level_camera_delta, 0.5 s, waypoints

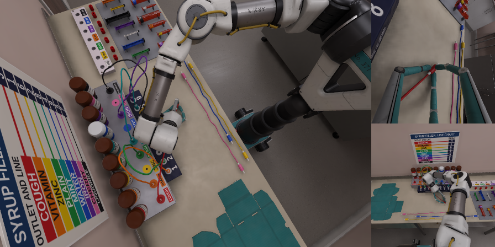R 9 769 297, 13 71 69, 92 -34 18, 14, tips 0 -13 199, 11 6 200, -11 9 200. Base. Camera 784, 6 96 26, 100 -7 0

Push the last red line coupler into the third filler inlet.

R501504501500500499486t500513496i481489492m517487492 B500500500
